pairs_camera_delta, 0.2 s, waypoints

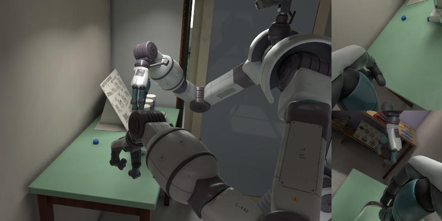R -107 -15 1191, -6 95 30, -21 28 -94, 5, tips 22 46 153, 29 71 154, 6 72 154. L -136 211 939, -6 94 35, 74 27 -62, 18, tips 24 -31 133, 25 -86 136, 9 -54 93. Base. Camera 663, 6 -94 -34

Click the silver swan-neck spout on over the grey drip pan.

R: position x=+8 y=-35 z=+2 rotation rx=-0.8 ry=+9.2 rz=+3.2 grip=-5 thumb thumb_x=+1 thumb_y=+13 thumb_z=-4 index index_x=+0 index_y=-9 index_z=-3 middle middle_x=+0 middle_y=-3 middle_z=-2 | L: position x=+0 y=-1 z=+0 rotation rx=-0.3 ry=-0.2 rz=+0.4 grip=-1 thumb thumb_x=+0 thumb_y=+0 thumb_z=+0 index index_x=+0 index_y=+1 index_z=-1 middle middle_x=+0 middle_y=-1 middle_z=-1 | base forward=+0 left=+0 turn_left=+0.0
